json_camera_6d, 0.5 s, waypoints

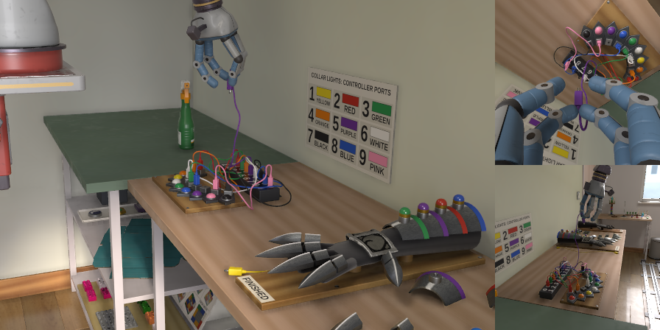R -45 -188 1299, 22 88 42, -89 0 46, 26, tips 18 -21 147, 18 21 146, -18 9 145, -18 -7 144. Base. Camera 451, 1 -96 -26
{"arm": {"position": [-0.045, -0.188, 1.299], "rotation": [-0.404, 0.472, -0.783, -0.888, 0.003, 0.460], "gripper": 0.026, "thumb": [0.018, -0.021, 0.147], "index": [0.018, 0.021, 0.146], "middle": [-0.018, 0.009, 0.145], "ring": [-0.018, -0.007, 0.144]}, "base": [0.000, 0.000, 0.000]}

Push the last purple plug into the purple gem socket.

{"arm": {"position": [-0.083, -0.107, 1.374], "rotation": [-0.411, 0.633, -0.656, -0.880, -0.089, 0.466], "gripper": 0.026, "thumb": [0.018, -0.021, 0.147], "index": [0.018, 0.021, 0.146], "middle": [-0.020, -0.003, 0.139], "ring": [-0.018, 0.005, 0.137]}, "base": [0.000, 0.000, 0.000]}
